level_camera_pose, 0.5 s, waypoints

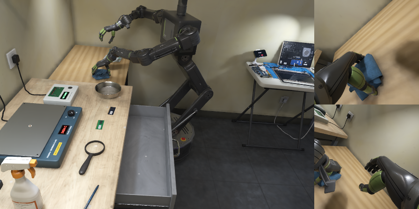R -329 649 1784, -33 93 -17, -83 -37 -42, 50, tips 15 14 124, 21 79 125, 4 79 126, -12 80 122, -28 82 109. L -341 862 1653, -4 100 0, 100 4 1, 96, tips 15 13 123, 21 -106 124, 4 -106 125, -13 -107 121, -28 -104 102. Base. Camera 876, 5 56 83, 100 -10 0
R418662696467593483417463458050t500500500i500500500m500500500r500500500l500500500 L415716663496600500600504501096t500500500i500500500m500500500r500500500l500500500 B500500500

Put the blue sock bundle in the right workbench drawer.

L415716663497600500600503501063t500476502i500522501m500521500r500520500l500513506
